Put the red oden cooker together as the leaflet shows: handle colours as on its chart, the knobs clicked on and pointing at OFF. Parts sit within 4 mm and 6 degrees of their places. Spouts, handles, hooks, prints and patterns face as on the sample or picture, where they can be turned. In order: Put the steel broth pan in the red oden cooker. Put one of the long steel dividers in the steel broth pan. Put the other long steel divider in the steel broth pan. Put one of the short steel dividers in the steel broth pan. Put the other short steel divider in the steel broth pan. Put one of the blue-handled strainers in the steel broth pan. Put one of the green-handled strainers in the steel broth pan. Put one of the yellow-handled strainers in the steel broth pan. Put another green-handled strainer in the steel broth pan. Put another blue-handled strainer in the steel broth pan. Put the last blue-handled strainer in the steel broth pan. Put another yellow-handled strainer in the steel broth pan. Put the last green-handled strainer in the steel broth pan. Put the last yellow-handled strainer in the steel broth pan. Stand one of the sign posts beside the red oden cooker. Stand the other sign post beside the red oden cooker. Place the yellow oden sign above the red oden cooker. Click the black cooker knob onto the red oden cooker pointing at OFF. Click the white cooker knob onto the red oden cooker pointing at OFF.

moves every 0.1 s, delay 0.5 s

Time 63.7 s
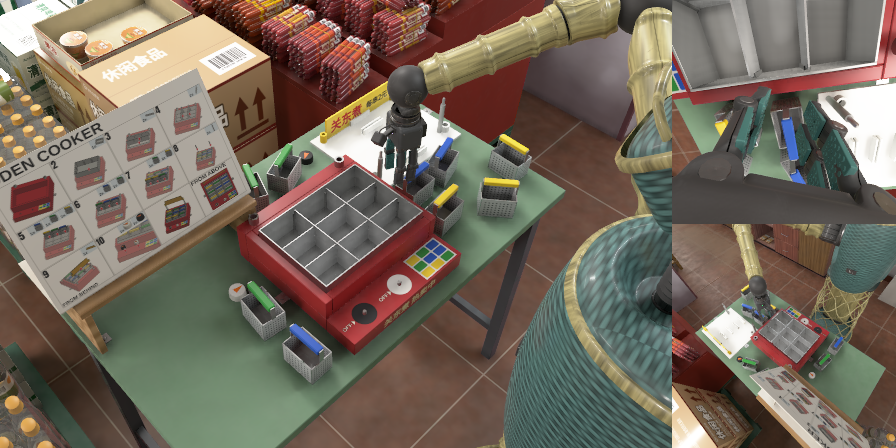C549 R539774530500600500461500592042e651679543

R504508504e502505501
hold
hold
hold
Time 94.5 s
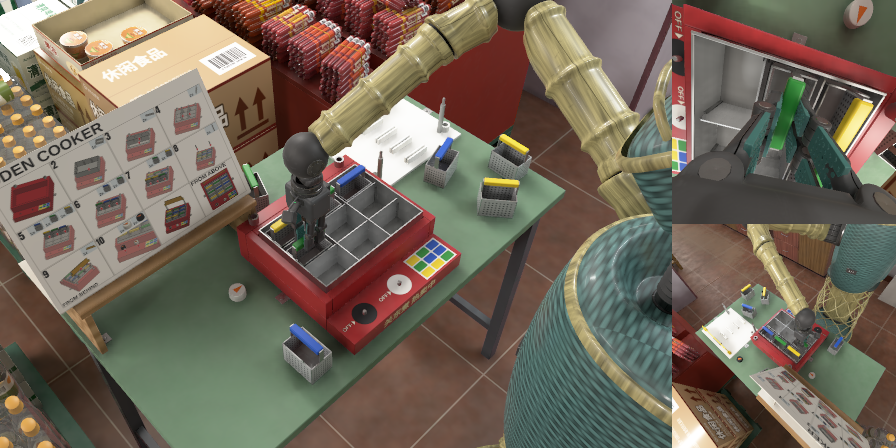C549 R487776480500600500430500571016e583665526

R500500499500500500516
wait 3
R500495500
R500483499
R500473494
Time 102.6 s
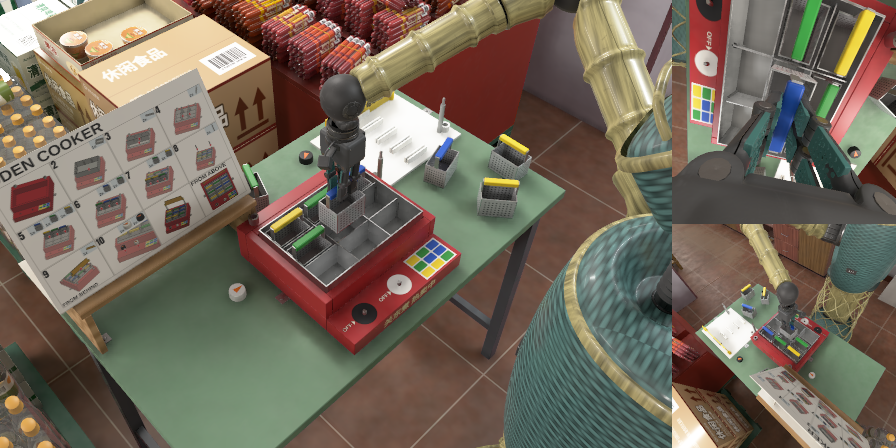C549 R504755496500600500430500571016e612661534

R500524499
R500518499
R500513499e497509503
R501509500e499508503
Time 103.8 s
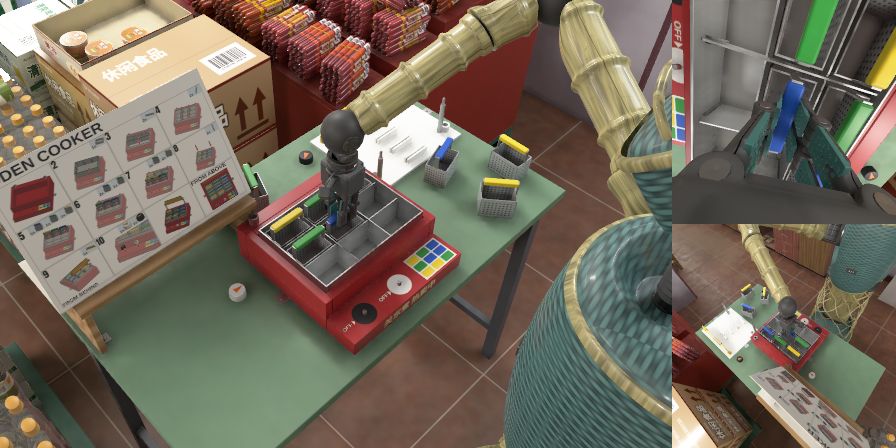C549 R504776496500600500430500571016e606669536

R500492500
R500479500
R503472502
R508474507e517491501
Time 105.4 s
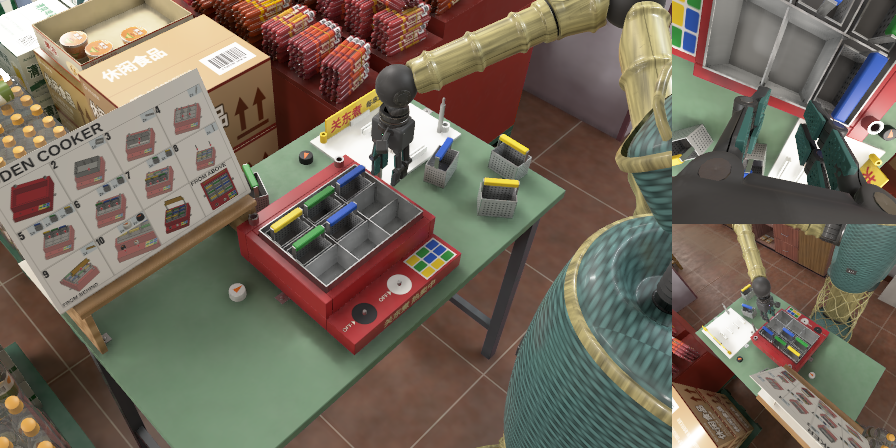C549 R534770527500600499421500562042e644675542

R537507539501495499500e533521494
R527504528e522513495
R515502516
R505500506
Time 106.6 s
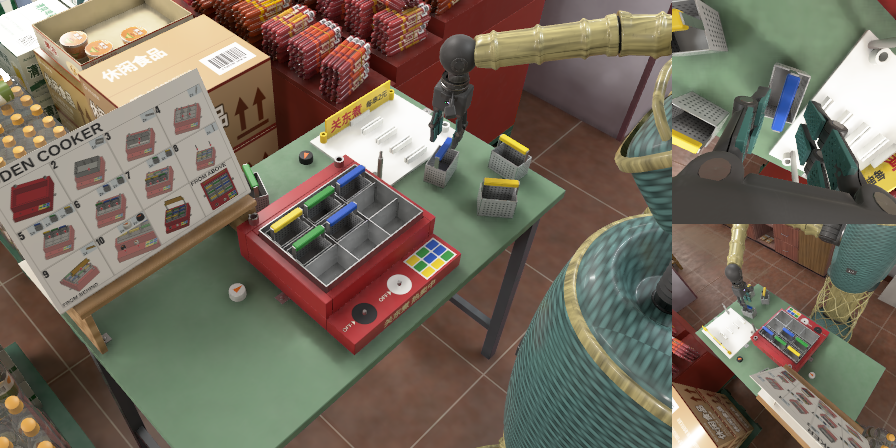C549 R569777562500600501412500548042e683693539

R500503499
hold
R499499499500500500460
R499499499500500500460
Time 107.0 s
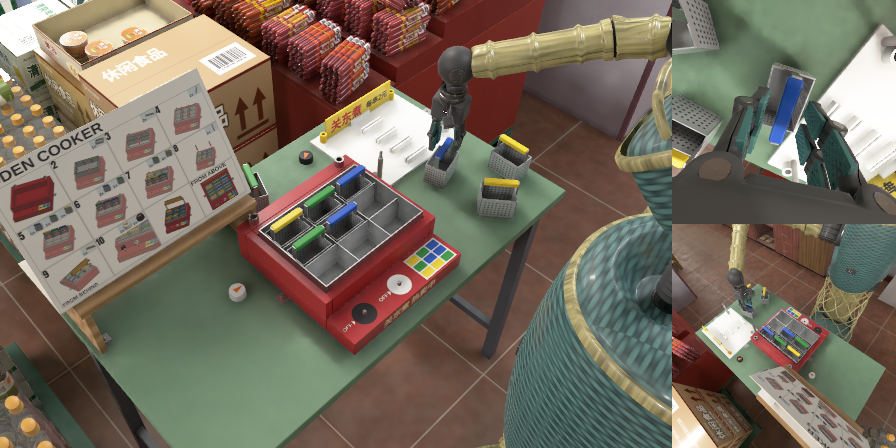C549 R569786563501600500412500548042e682694540

R500499499500500500460
hold
hold
hold
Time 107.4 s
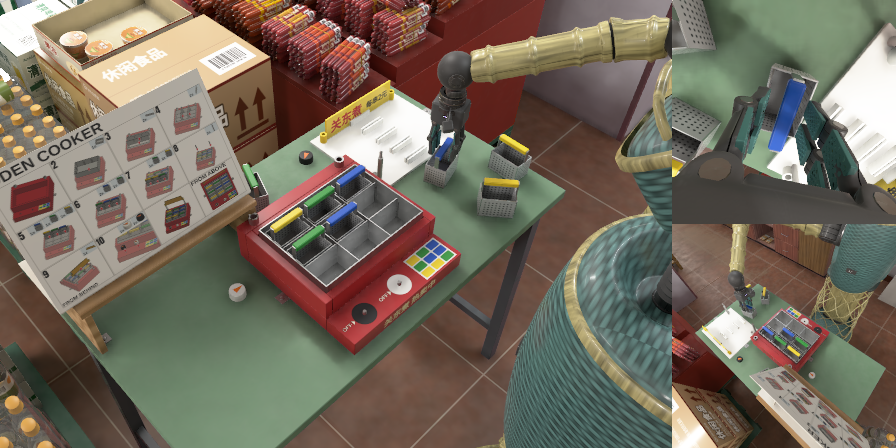C549 R569788563500600500412500548042e681694540

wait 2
R499486499
R498471498
R493455493e505492497
R487448485500501500500e499487498
R475453475500503500500e485480501
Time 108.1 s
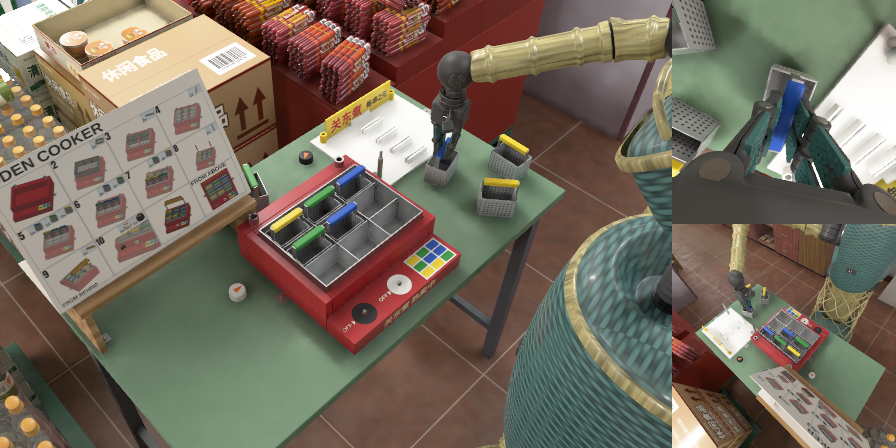C549 R569788563500600500412500548016e681694540

R465464465500505500500e472473503
R459475458500507499500e464474505
R457480455499509500500e459473504
R458484454499510500500e457473502
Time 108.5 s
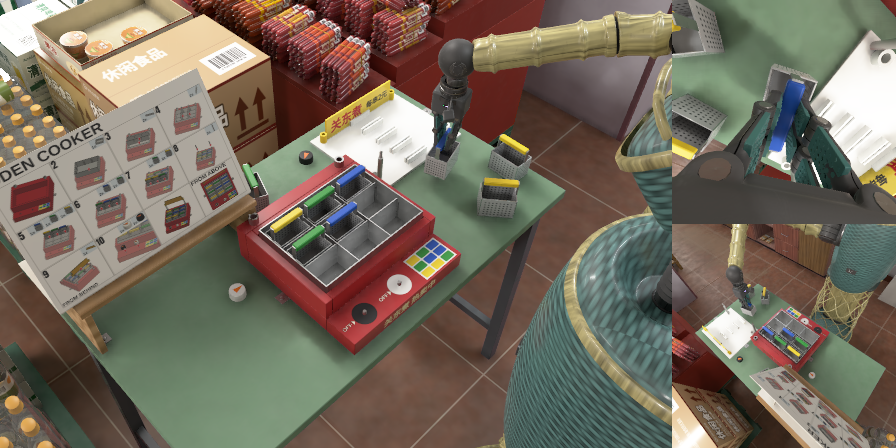C549 R567777561500600500412500548016e683692539

R457485455499510501500e456474500
R456485455500509501500e453475498
R458485455500509500500e452474495
R463489459499507500500e456479494
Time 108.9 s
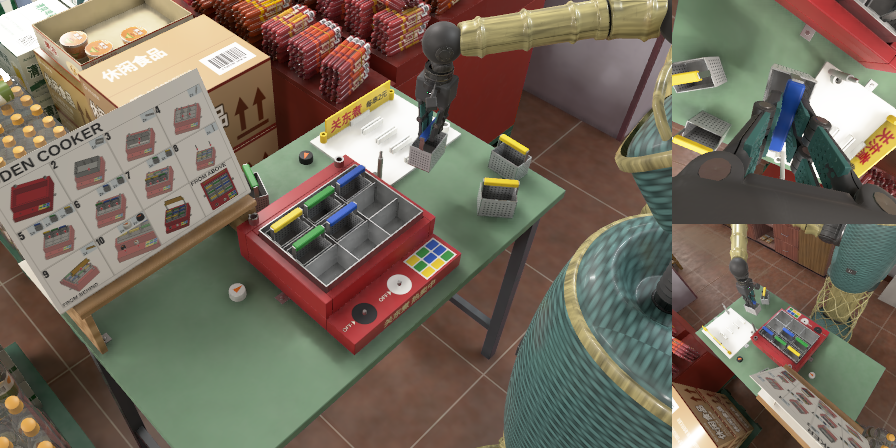C549 R554760548500600501416500554016e672682540

R469495467499504501500e464486495
R481507480e476495498
R491515491e486502501
R497512497e495504502
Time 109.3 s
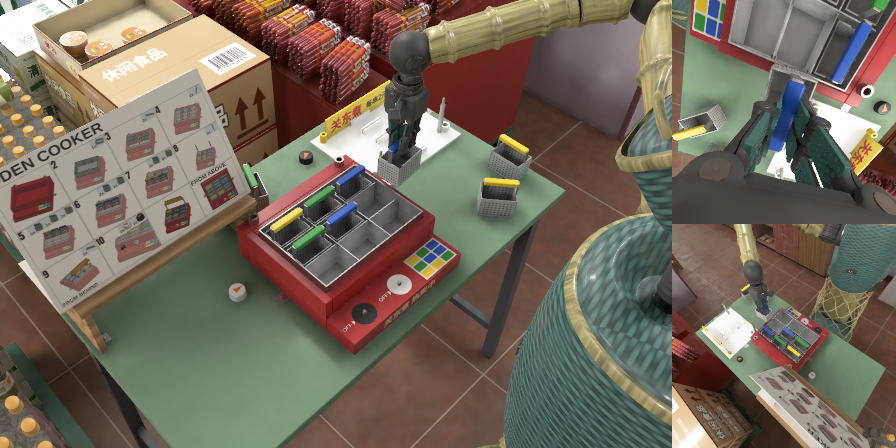C549 R536754528500600501425500566016e652670540

Re499502501
hold
hold
R501507500
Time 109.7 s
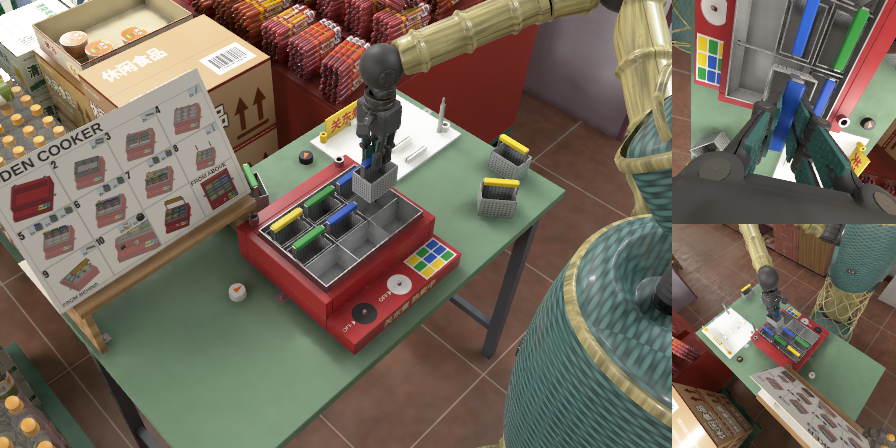C549 R522752514501600501430500571016e635663538

R501515501
R501521501499501500500
R500523500e496511504
R500525500e495512504
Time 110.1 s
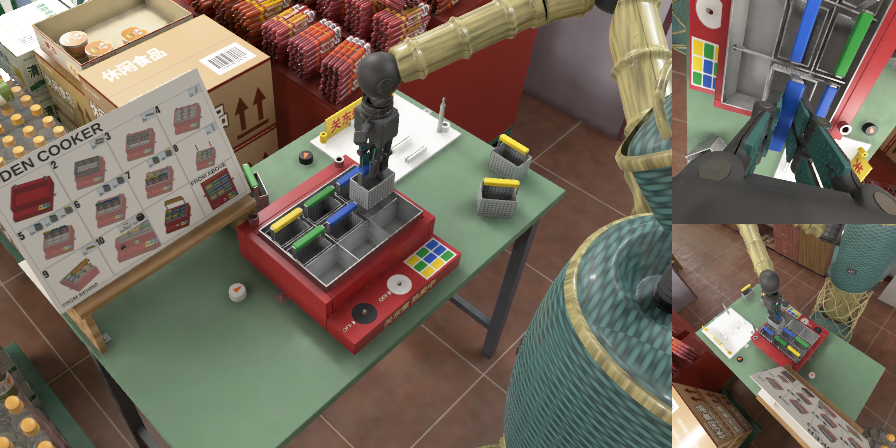C549 R521755513500600500429500571016e634664539

R501527500e494510503
R501524500e495509503
R501519500e497508503
R501513500e498506502
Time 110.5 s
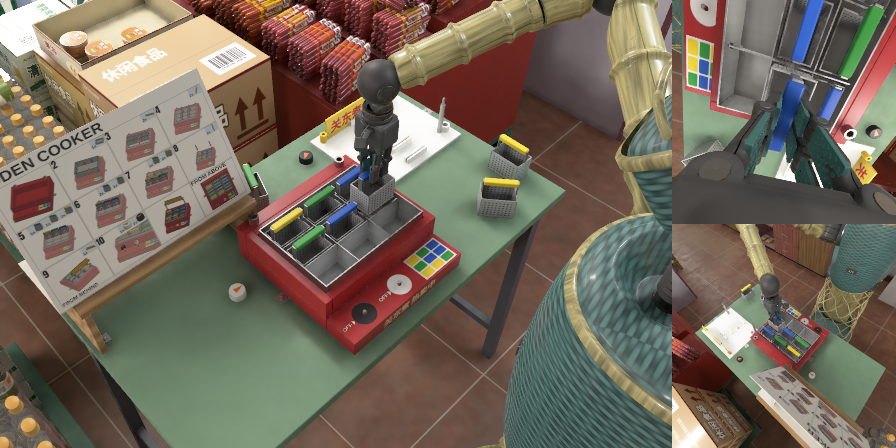C549 R522761514500600499430501571016e633666539

R500508500
R500504500
hold
R500501499500500500500
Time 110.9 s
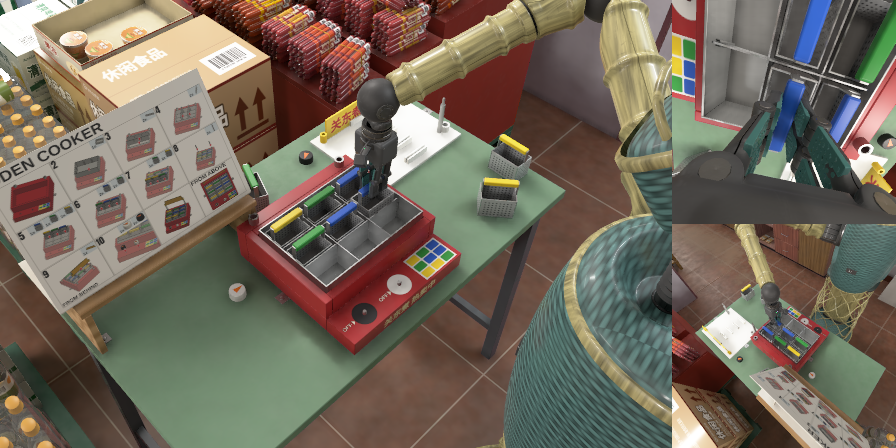C549 R522772514500600499430501571016e630671541

hold
R500501500500500500516
hold
hold
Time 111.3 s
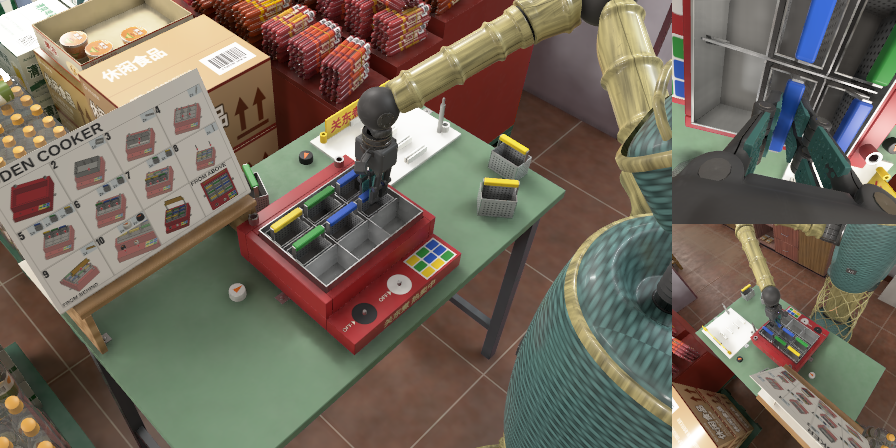C549 R522776514500600500430500571016e630672541

R500500499
R501497499
R501486499
R503473500
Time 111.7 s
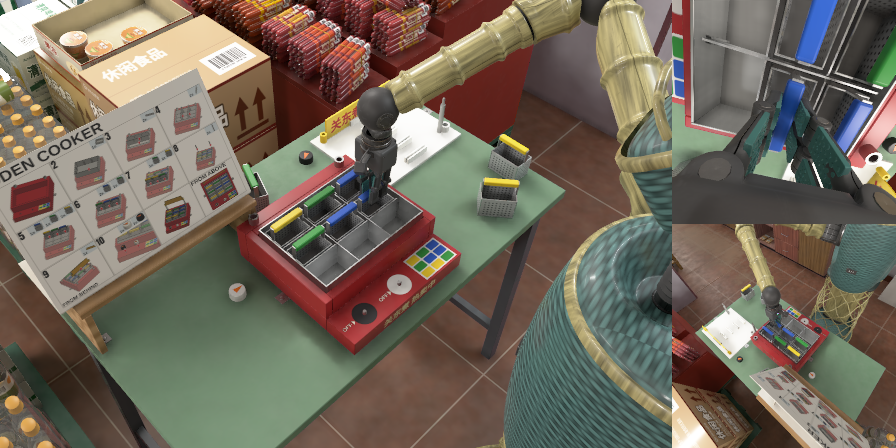C549 R522776514500600500430500571022e629672541

R513465503e525491498
R526466506500502500510e538496499
R542480510500508500500e551503500
R554497513500515500500e560512500
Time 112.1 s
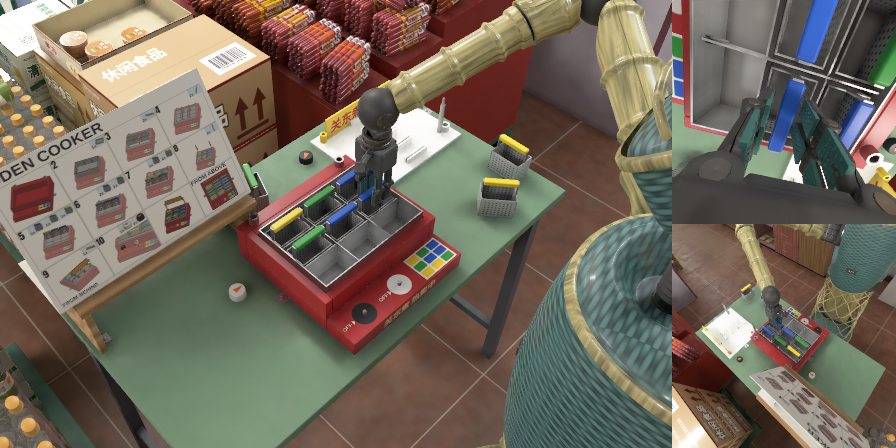C549 R522776514500600500430500571032e630672541

R559510514500520499500e565522500
R560514514500523499500
R561516514500525499500
R561516514500525499500
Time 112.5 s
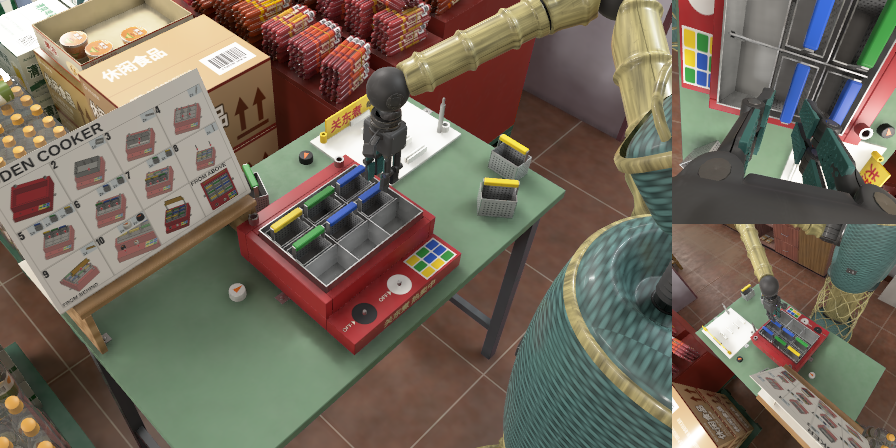C549 R528763515500600500431500572034e640669540

R557515513500523499500e564549487
R552514512500521499500
R549514512500520498500
R548513510500518498500
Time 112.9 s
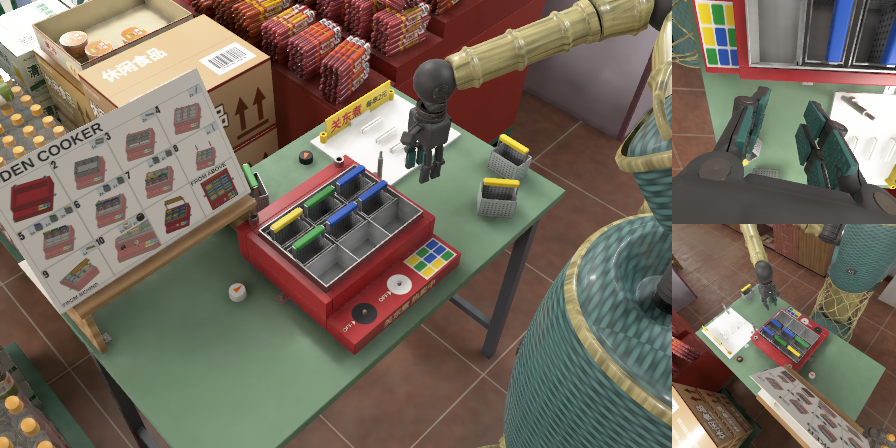C549 R553765521499600500453500588042e668677540

R544512509500516499500
R537511508500511499500
R527508506e521530482
R513504503501502498500e509512492
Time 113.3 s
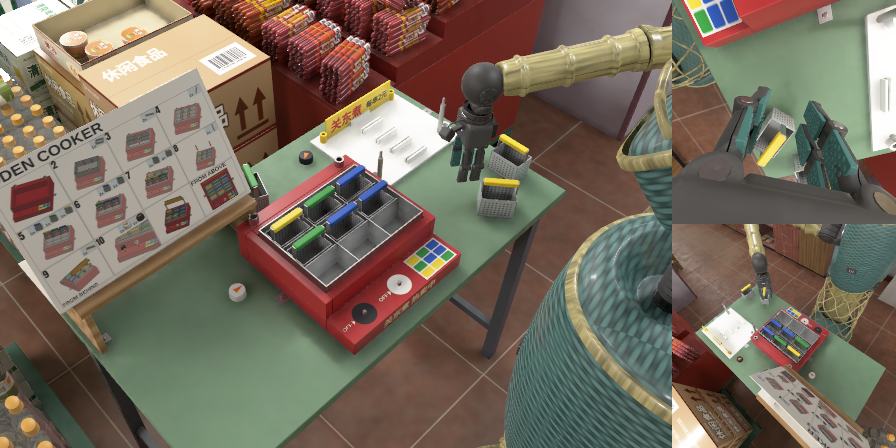C549 R577771527499600500486500599042e697698534

R503501500e501502499
R499498500e499498501
Re501499500
hold
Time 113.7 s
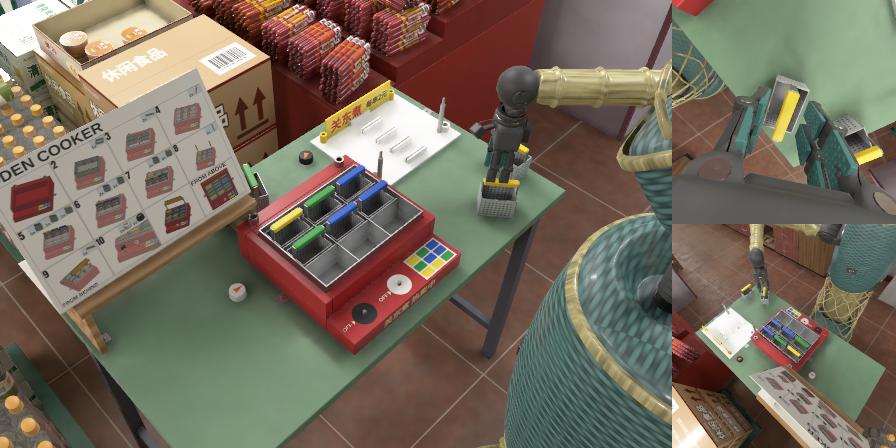C549 R596777532499600499509501600042e716723523

R500503500
R500512499
R499520498
R499522499
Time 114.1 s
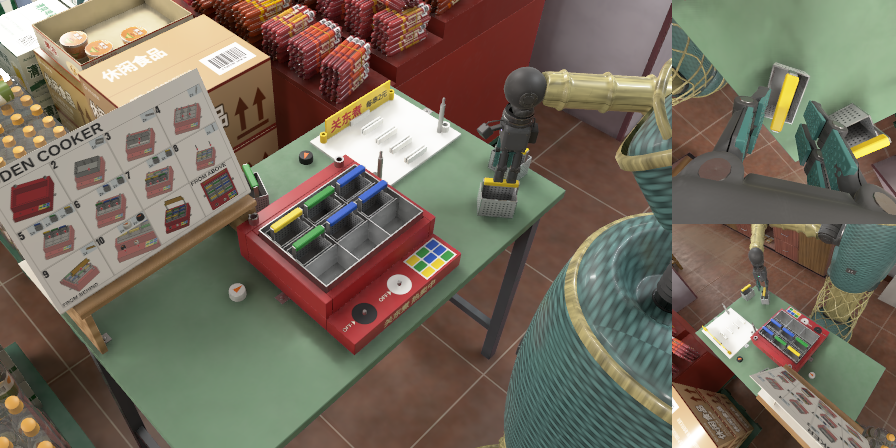C549 R600777533500600500511500599042e719726520

R500520499
R500512499
hold
hold
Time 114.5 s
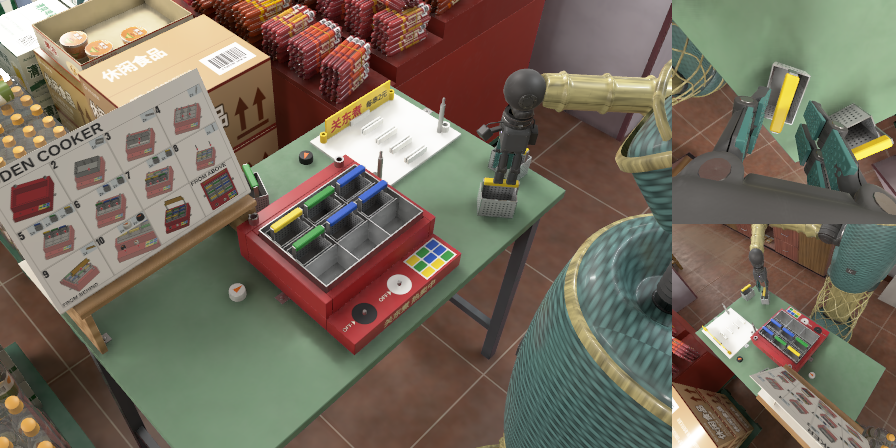C549 R600780533501600500511500599042e719726520

R500499499500500500460
R500499500500500500460
R499499500500500500461
hold
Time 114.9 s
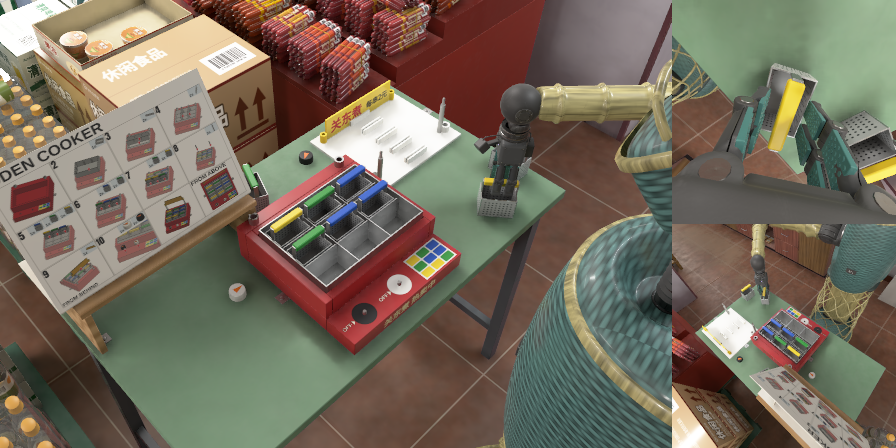C549 R600788532501600500511500599042e719726520

hold
hold
hold
hold
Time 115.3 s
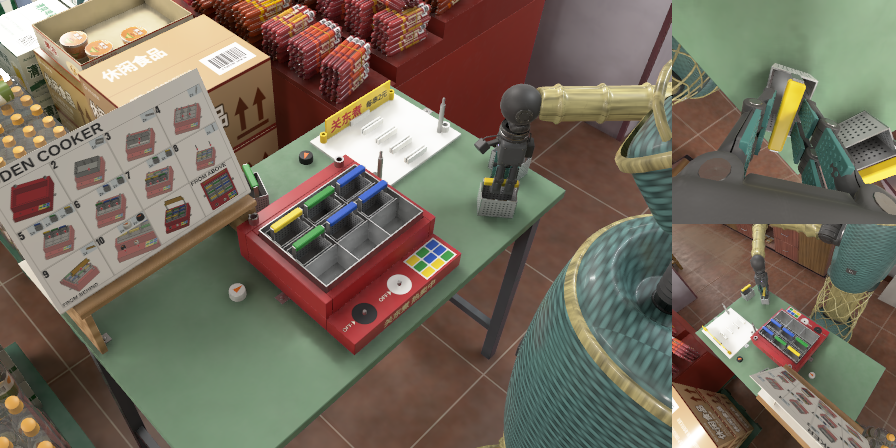C549 R600788532501600500511500599019e719726520

R500487499
R500473499
R499458499
R497447498
R488446494500499500500
R478451488
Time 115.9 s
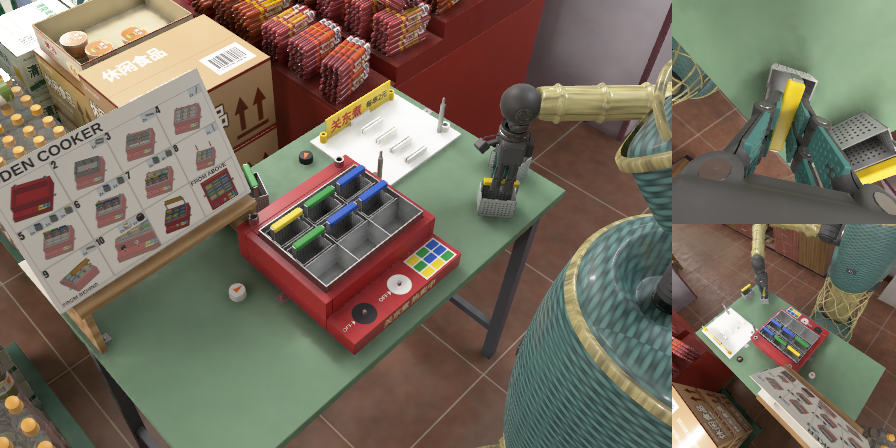C549 R600788532501600500511500599016e719725521

R465465480500495500500
R455478474500489500500
R450489471500485500500
R448495469499482500500
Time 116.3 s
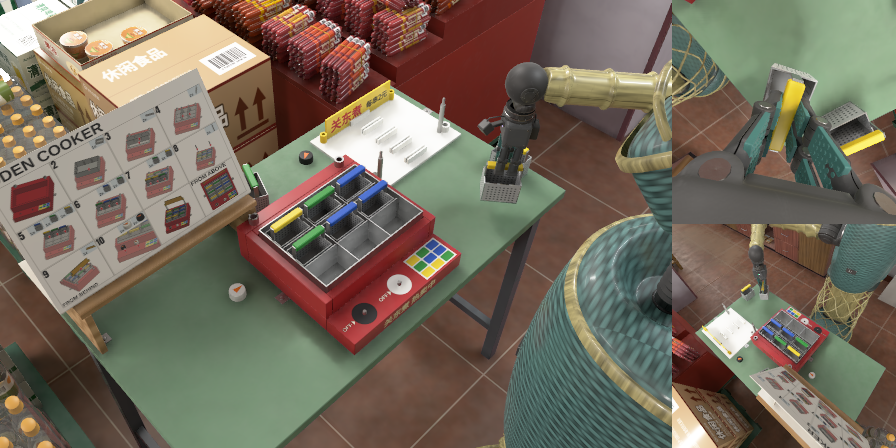C549 R599771532500600500511500599016e718725521

R448498469499481501500
R447498469500480501500
R447497469500480501500e435460510
R447497469499481501500e434468507
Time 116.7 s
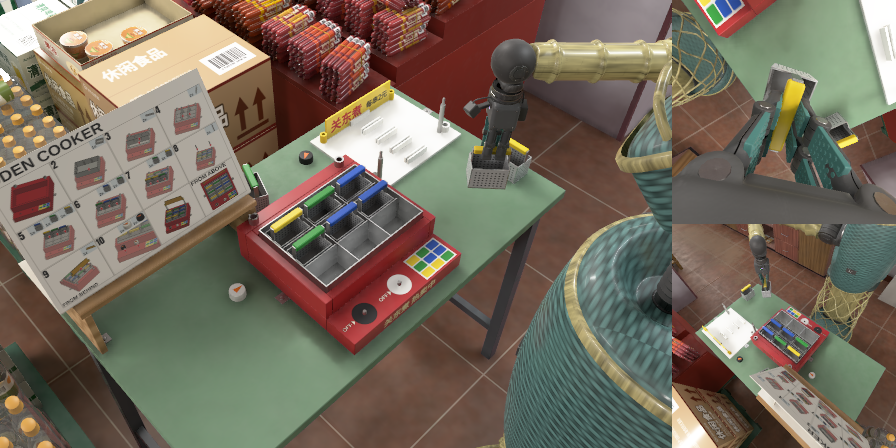C549 R586755524501600501502499600016e705705530

R447498469499481501500e434473504
R448498470500480501500e435476500
R448498469500480501500e435480497
R448498469499482501500e437485495
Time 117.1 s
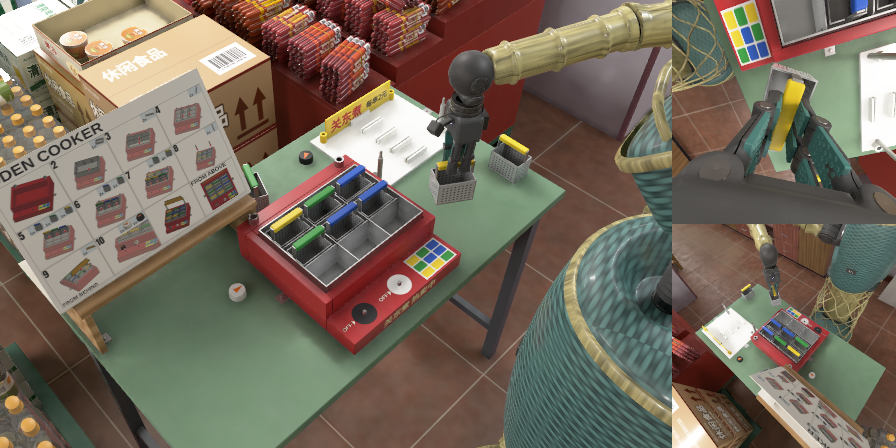C549 R563754511501600501475500597016e678680538

R452498472500486501500e443488493
R460500476500491501500e452492492
R473506484500495501500
R486511492
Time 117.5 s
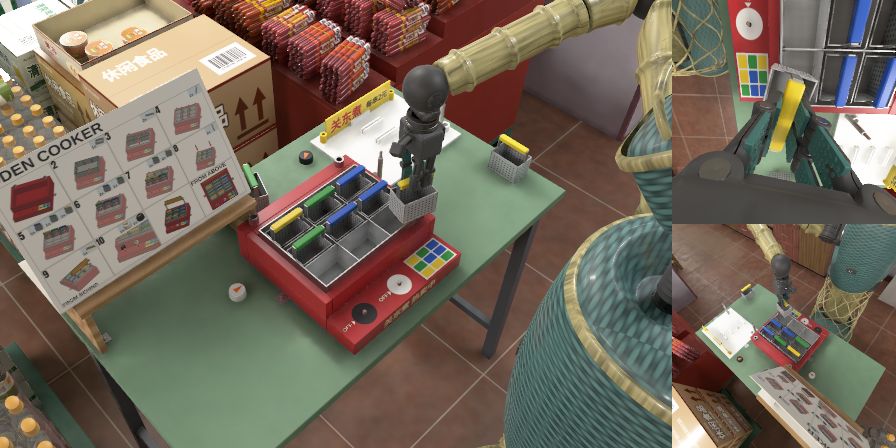C549 R540753498501600501448500585016e649667539

R495508498
hold
hold
hold
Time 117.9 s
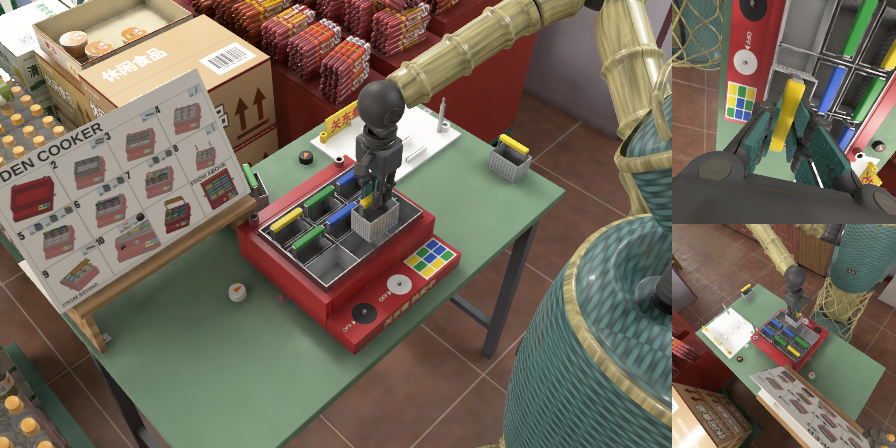C549 R520752486501600501431500572016e623661536

R500507499499500500500
R501515500
R501521501
R500523500e493510503
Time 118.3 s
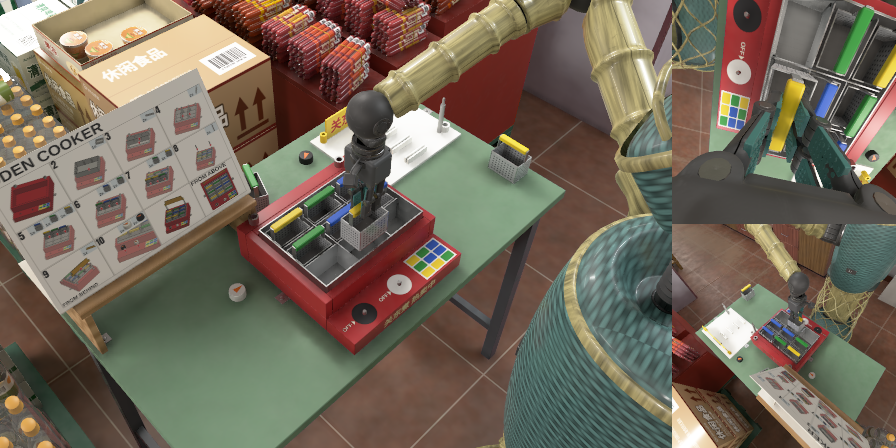C549 R516755484500600501430500571016e618662536

R500525498e492513504
R501527499e492512503
R501524499e493511503
R501519499e494510502
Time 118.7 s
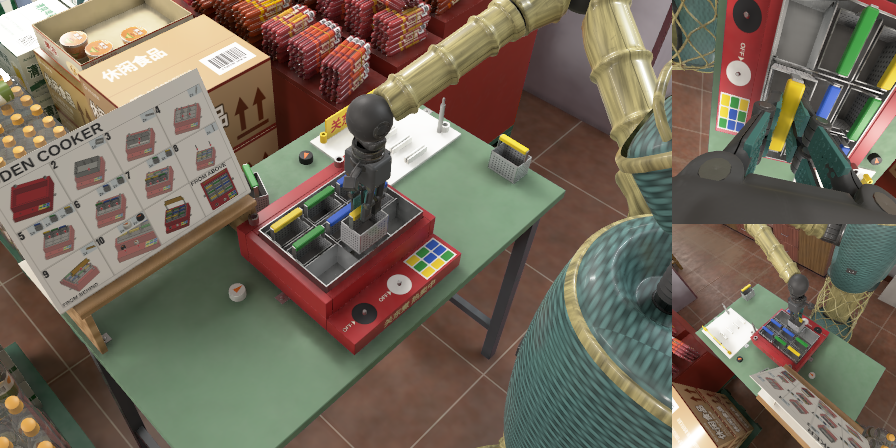C549 R517759484500600500430500571016e618663536

R501513499
R500509500
hold
R500502499
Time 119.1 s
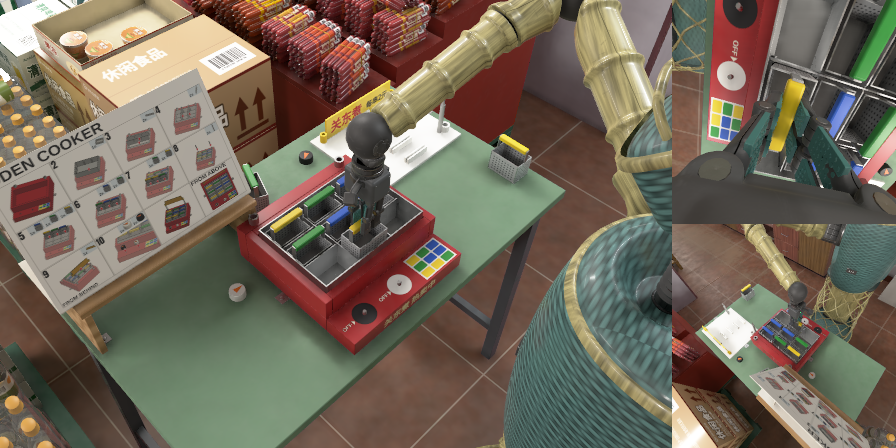C549 R517770484501600500430501571016e614668538

hold
hold
R500500500500500500500
hold
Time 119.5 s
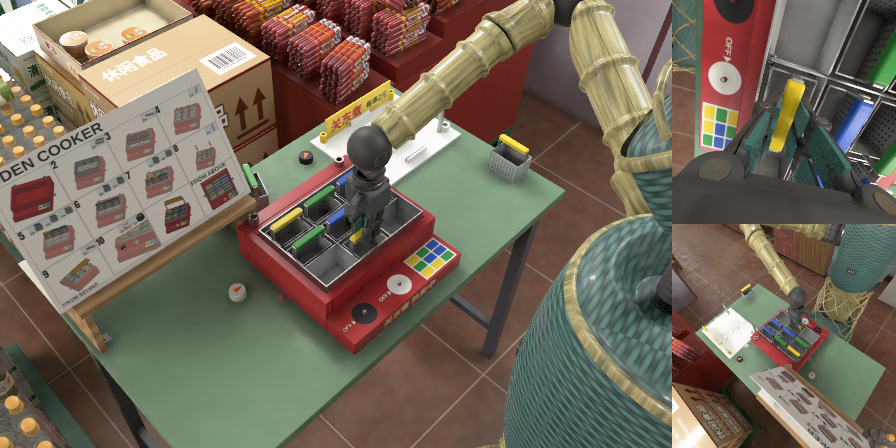C549 R517776484500600500430500571016e612671538

hold
hold
R500500500500500500516
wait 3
R500495499
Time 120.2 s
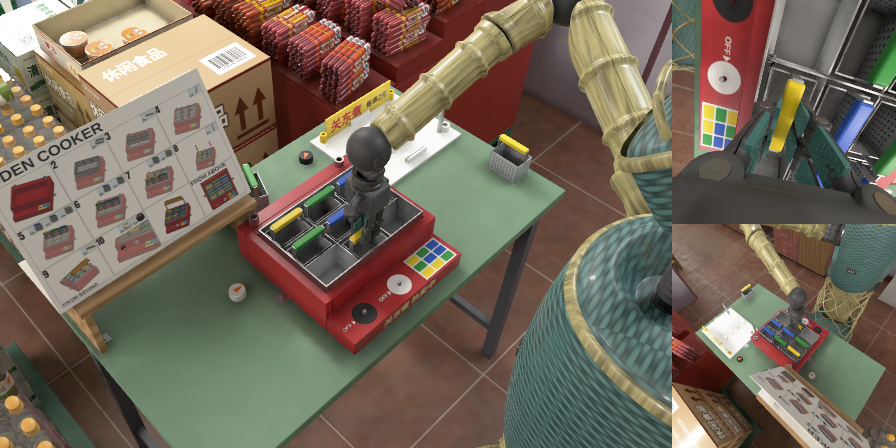C549 R517776484501600501430500571016e612670538

R500484499
R497471502499500500500e509490498
R490461507e509488497
R481463515500498500505e502489496
